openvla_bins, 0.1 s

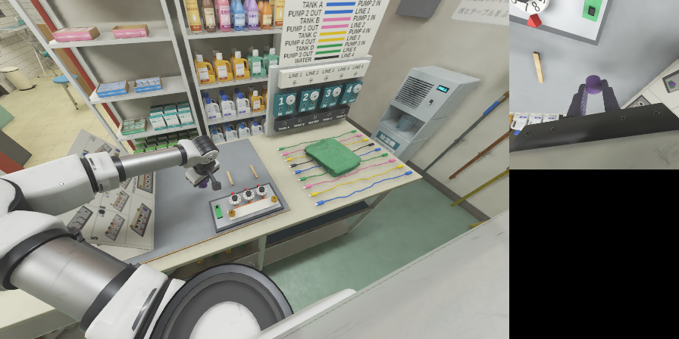R -204 50 669, -27 47 84, -63 57 -53, 26. Base. Camera 629, 0 -68 -73

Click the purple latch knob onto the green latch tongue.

139 140 120 128 128 128 38 128 128 128
